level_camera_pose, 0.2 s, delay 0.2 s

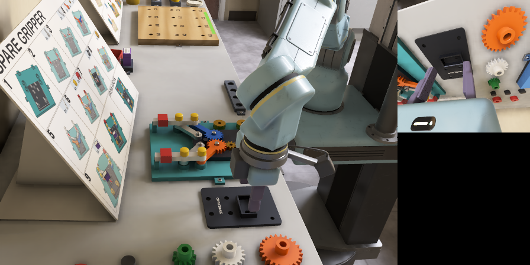R 116 442 479, 0 100 0, 13 1 -99, 54. Camera 1337, 4 55 83, 100 -7 0
R529611370500600500513501401054

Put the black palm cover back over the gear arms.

R529612370500600500513500401054
